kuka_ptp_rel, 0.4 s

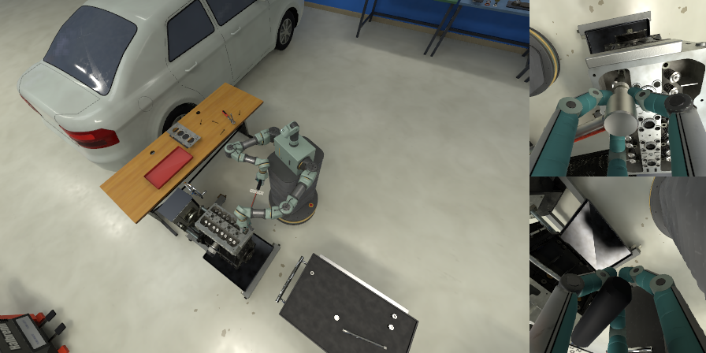R joints 95 17 -96 141 114 -111 33, 330 -46 910, 24 1 -97, -59 79 -14, 4, tips 0 -10 146, 9 5 146, -9 5 146. L joints 96 24 -87 63 123 -114 -66, 652 200 981, 13 5 -99, 78 61 13, 14, tips 0 22 145, 11 -7 146, -8 -6 146. Torso joints 321. Base. Camera 713 736 2515, -24 -44 -87, -79 60 -9

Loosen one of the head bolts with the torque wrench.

R: PTP_REL {A1 -0.74, A2 -0.03, A3 -0.42, A4 -0.27, A5 -0.85, A6 -0.15, A7 -0.11}
R: GRIP(1.7)
R: SET_thumb({thumb_x 0.0, thumb_y -0.8, thumb_z 1.4})
L: PTP_REL {A1 -0.59, A2 0.04, A3 0.12, A4 -0.03, A5 -0.70, A6 0.51, A7 -0.35}
L: GRIP(30.1)
